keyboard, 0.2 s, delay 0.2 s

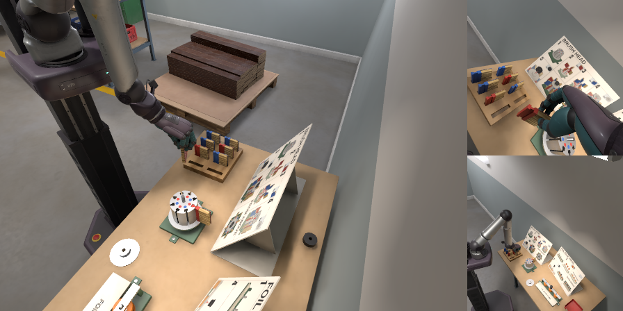R -146 577 619, 1 100 1, 100 -1 -4, 6, tips 14 36 124, 24 57 125, 7 58 125, -10 43 56, -22 42 51. Base. Camera 1625, 2 71 71, 100 -3 0

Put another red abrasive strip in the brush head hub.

> a6 r1 s14 e12 x6 thumb 1 -1 1
